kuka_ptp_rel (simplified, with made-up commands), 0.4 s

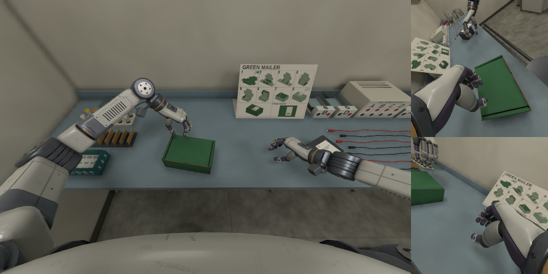R joints 30 87 -67 118 26 0 63, 452 -298 104, 21 39 -89, 89 31 34, 30, tips 15 24 125, 21 69 125, 4 69 126, -13 70 122, -27 72 109. L joints 58 37 -57 88 96 -81 -47, 525 115 152, -12 0 -99, 1 100 0, 33, tips 15 -23 124, 21 -71 125, 4 -70 125, -13 -71 122, -27 -74 109. Torso joints 731. Base. Head 0 52. Camera 125 0 636, 62 0 -79, 0 -100 0

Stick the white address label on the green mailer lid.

R: PTP_REL {A1 -0.56, A2 2.19, A3 -1.09, A4 -1.76, A5 11.46, A6 5.35, A7 -11.92}
L: PTP_REL {A1 -0.03, A2 0.06, A3 0.03, A4 0.05, A5 0.03, A6 0.01, A7 -0.02}
L: GRIP(33.0)
